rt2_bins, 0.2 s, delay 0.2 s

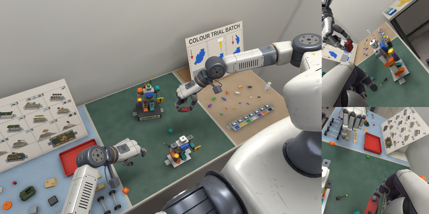R 473 -72 210, -14 5 -99, 37 93 0, 23, tips 15 19 124, 15 70 126, 6 45 62, -10 42 56, -22 41 51. L 383 203 153, 2 -26 -97, -9 96 -26, 25, tips 14 -19 124, 15 -75 125, 6 -43 74, -10 -40 66, -21 -39 59. Base. Camera 40 340 960, 51 -34 -79, -50 -87 5

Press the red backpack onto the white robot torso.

0 119 143 125 134 149 147 234 128 128 128 128 128 128 128 128 128 128 128 128 128 128 128 128 128 128 128 128 128 188 128 128 128 128 128 128 128 128 128 128 128 128 128 128 128 128 128 128
